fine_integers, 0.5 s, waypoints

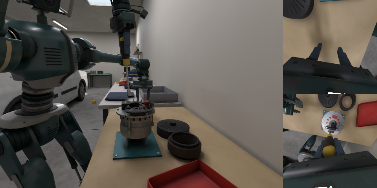R 400 5 386, 4 6 -100, 71 -71 -1, 29. L 409 267 132, -1 0 -100, -100 -8 1, 52. Base. Camera 595 -518 327, -24 95 -19, 97 24 0
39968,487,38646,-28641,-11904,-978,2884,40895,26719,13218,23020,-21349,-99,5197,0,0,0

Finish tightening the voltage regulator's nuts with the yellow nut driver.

39937,-2198,38588,-18424,-25595,-1573,0,40885,26708,13236,23022,-21351,-99,5197,-1,0,0
